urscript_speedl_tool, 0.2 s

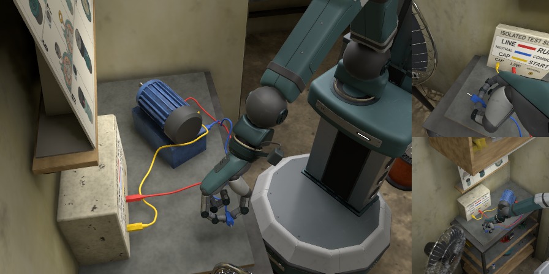R 46 717 427, 22 86 -46, -98 19 -12, 2, tips 18 34 106, 21 57 108, 6 45 62. Base. Camera 781, 0 74 67, 100 0 0

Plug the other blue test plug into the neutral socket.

speedl(in_tool([0.012, 0.027, -0.065, 0.06, 0.21, 0.56]), a=5)
rq_move(255)
set_thumb([0.000, 0.000, 0.000])
set_index([0.000, 0.000, 0.000])
set_middle([0.000, 0.000, 0.000])
set_base([0.000, 0.000, 0.00])
